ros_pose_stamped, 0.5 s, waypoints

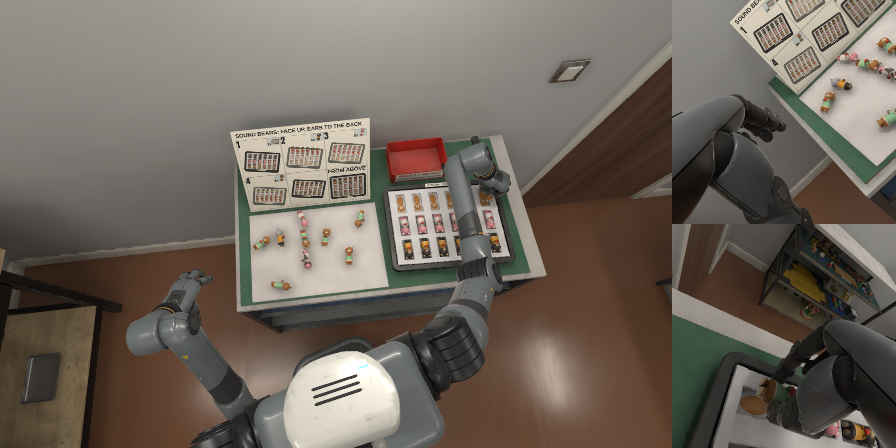R 439 -690 975, 0 1 -100, -56 -83 -1, 7, tips 16 30 124, 25 63 125, 6 45 63, -14 43 56. L 420 248 1111, 0 -1 -100, -89 45 0, 96, tips 17 13 122, 29 -106 123, 6 -107 125, -18 -107 121. Base. Camera 129 -19 2093, 33 -13 -93, -39 -92 -1
right_pose: {position: {x: 0.4394, y: -0.6900, z: 0.9746}, orientation: {x: -0.956, y: 0.293, z: 0.000, w: 0.005}}
right_gripper: {position: 0.0069}
right_thumb: {thumb_x: 0.0161, thumb_y: 0.0305, thumb_z: 0.1235}
right_index: {index_x: 0.0249, index_y: 0.0629, index_z: 0.1246}
right_middle: {middle_x: 0.0056, middle_y: 0.0450, middle_z: 0.0631}
right_ring: {ring_x: -0.0136, ring_y: 0.0432, ring_z: 0.0560}
left_pose: {position: {x: 0.4199, y: 0.2482, z: 1.1113}, orientation: {x: 0.526, y: -0.850, z: 0.002, w: 0.002}}
left_gripper: {position: 0.0960}
left_thumb: {thumb_x: 0.0169, thumb_y: 0.0127, thumb_z: 0.1219}
left_index: {index_x: 0.0291, index_y: -0.1060, index_z: 0.1235}
left_middle: {middle_x: 0.0056, middle_y: -0.1069, middle_z: 0.1246}
left_ring: {ring_x: -0.0180, ring_y: -0.1070, ring_z: 0.1210}
base: {forward: 0.0000, left: 0.0000, turn_left: 0.000}

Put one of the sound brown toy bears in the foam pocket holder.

right_pose: {position: {x: 0.4393, y: -0.6927, z: 0.9715}, orientation: {x: -0.957, y: 0.289, z: -0.003, w: 0.001}}
right_gripper: {position: 0.0000}
right_thumb: {thumb_x: 0.0201, thumb_y: 0.0395, thumb_z: 0.1215}
right_index: {index_x: 0.0240, index_y: 0.0531, index_z: 0.1216}
right_ring: {ring_x: -0.0134, ring_y: 0.0433, ring_z: 0.0560}
left_pose: {position: {x: 0.4194, y: 0.2492, z: 1.1110}, orientation: {x: 0.529, y: -0.849, z: 0.002, w: 0.001}}
base: {forward: 0.0000, left: -0.0001, turn_left: -0.001}
